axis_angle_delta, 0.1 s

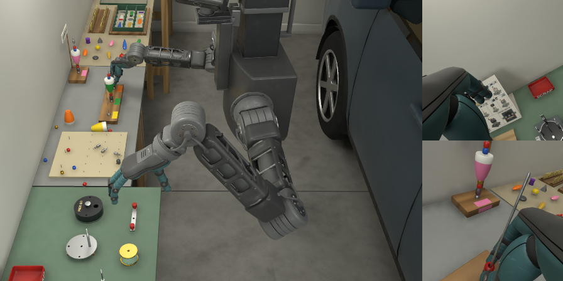R 480 -652 64, 31 13 -94, 40 -92 0, 3, tips 15 32 124, 16 57 126, 7 44 70, -10 41 62. L 382 529 552, 0 0 -100, -100 0 0, 96, tips 15 12 123, 21 -106 124, 4 -106 125, -13 -107 122. Base. Camera 375 1339 1389, -14 -75 -65, -99 15 4

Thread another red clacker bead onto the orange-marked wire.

right position: 0.0 0.0 0.0; gripper: 0.0; thumb: 0.0 0.4 -0.1; index: 0.0 -0.3 -0.1; middle: 0.0 0.0 0.0; ring: 0.0 0.0 0.0
left position: 0.0 0.0 0.0
base: 0.0 0.0 0.0
